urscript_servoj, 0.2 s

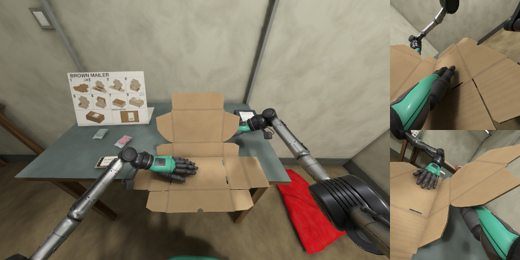R joints 56 22 -29 52 89 -80 -75, 598 -128 826, -2 30 -95, 17 94 29, 29, tips 54 104 74, 27 143 97, 5 153 102, -18 145 98, -39 122 87. L joints 15 30 -17 102 74 -74 -64, 431 114 763, 5 -21 -98, -15 97 -21, 32, tips 55 -104 75, 27 -145 94, 4 -156 98, -18 -146 96, -39 -120 89. Torso joints 238. Base. Camera 145 4 1298, 75 4 -66, 4 -100 -1
servoj([0.9719, 0.3770, -0.5118, 0.9130, 1.5450, -1.3985, -1.3113]) # right
rq_move(179) # right
set_thumb([0.054, 0.104, 0.074]) # right
set_index([0.027, 0.143, 0.097]) # right
set_middle([0.005, 0.153, 0.102]) # right
set_ring([-0.018, 0.145, 0.098]) # right
set_little([-0.039, 0.122, 0.087]) # right
servoj([0.2628, 0.5277, -0.3002, 1.7781, 1.2972, -1.2841, -1.1095]) # left
rq_move(170) # left
set_thumb([0.055, -0.104, 0.075]) # left
set_index([0.027, -0.145, 0.094]) # left
set_middle([0.004, -0.156, 0.098]) # left
set_ring([-0.018, -0.146, 0.096]) # left
set_little([-0.039, -0.120, 0.089]) # left
set_torso([0.238])
set_base([0.000, 0.000, 0.0000])

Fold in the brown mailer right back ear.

servoj([0.9323, 0.4628, -0.5600, 1.1291, 1.5280, -1.4499, -1.2585]) # right
set_thumb([0.056, 0.104, 0.073]) # right
set_little([-0.040, 0.123, 0.084]) # right
servoj([0.2856, 0.5316, -0.3420, 1.7728, 1.2343, -1.3042, -1.0642]) # left
rq_move(208) # left
set_index([0.028, -0.140, 0.100]) # left
set_middle([0.004, -0.144, 0.112]) # left
set_ring([-0.017, -0.140, 0.104]) # left
set_little([-0.040, -0.123, 0.085]) # left
set_torso([0.237])
